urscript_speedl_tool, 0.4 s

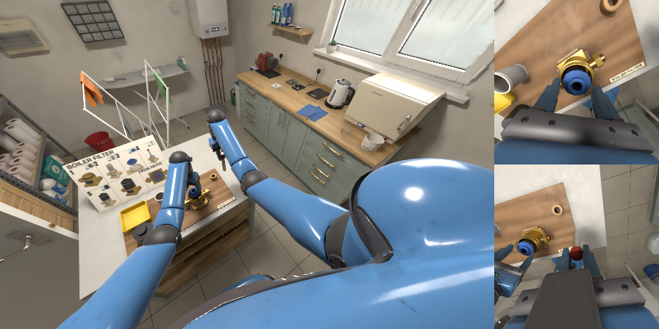R -126 618 582, 0 100 0, 87 0 50, 25. L -280 729 456, -1 100 0, 99 1 -16, 60. Base. Camera 874, 0 76 65, 100 0 0

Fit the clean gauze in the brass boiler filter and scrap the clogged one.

speedl(in_tool([0.000, 0.000, 0.000, 0.00, 0.00, 0.00]), a=5) # right
rq_move(254) # right
speedl(in_tool([0.001, -0.001, 0.027, -0.02, -0.02, 0.02]), a=5) # left
rq_move(92) # left
set_base([0.000, 0.000, 0.000])
